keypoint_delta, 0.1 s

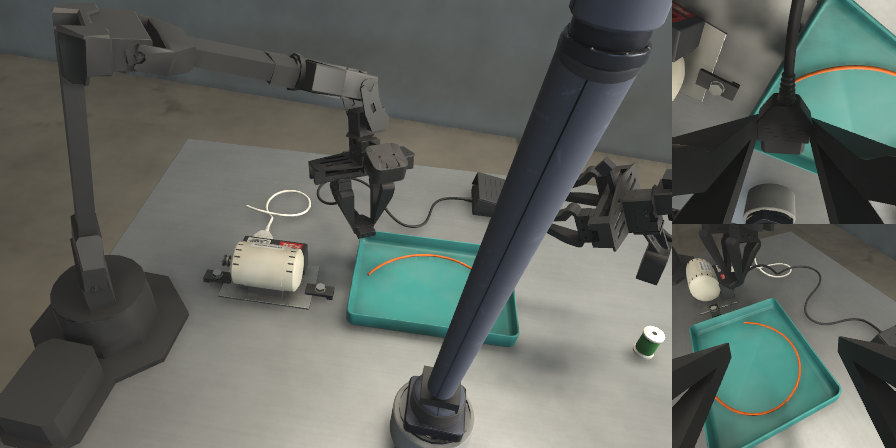R 299 469 587, -73 49 48, 55 0 84, 66. L 58 544 638, 8 96 -26, 95 1 32, 30. Camera 1503, 2 65 76, 100 -3 0

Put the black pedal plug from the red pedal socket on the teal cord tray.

R500500500500500500500501500 L530507476498501507522501503
